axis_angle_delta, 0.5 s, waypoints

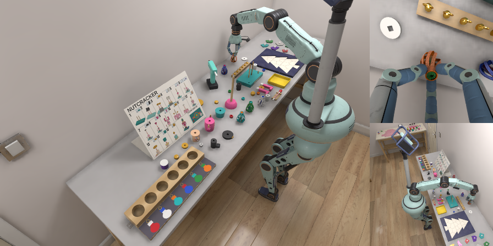R 612 -261 91, -1 0 -100, 21 98 0, 18, tips 0 -17 146, 15 8 146, -15 8 146. Base. Camera -168 1191 970, 49 -53 -70, -77 -63 -6

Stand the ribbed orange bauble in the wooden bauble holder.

position: -3.6 9.1 8.7; rotation: 0.25 0.97 0.05 0.1; gripper: 0.3; thumb: 0.0 0.1 0.0; index: -0.2 -0.1 -0.1; middle: 0.2 -0.2 -0.1
base: 0.0 0.0 0.0
